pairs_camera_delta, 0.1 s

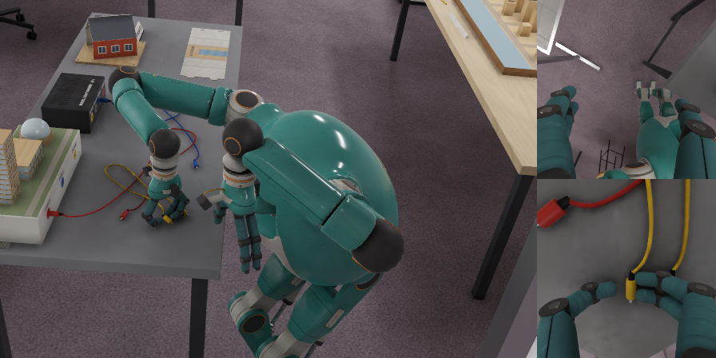R -266 107 1658, -9 81 58, 68 -38 63, 20, tips 0 -19 129, 12 18 130, -12 18 130. L -67 119 1261, -10 81 58, -47 -55 69, 126, tips 0 75 145, 12 -74 147, -12 -74 147. Base. Camera 1951, 10 -81 -58

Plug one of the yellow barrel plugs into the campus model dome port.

R: position x=-5 y=+6 z=-1 rotation rx=-0.1 ry=-0.1 rz=+0.1 grip=+1 thumb thumb_x=+0 thumb_y=+0 thumb_z=+0 index index_x=+0 index_y=+0 index_z=+0 middle middle_x=+0 middle_y=+0 middle_z=+0
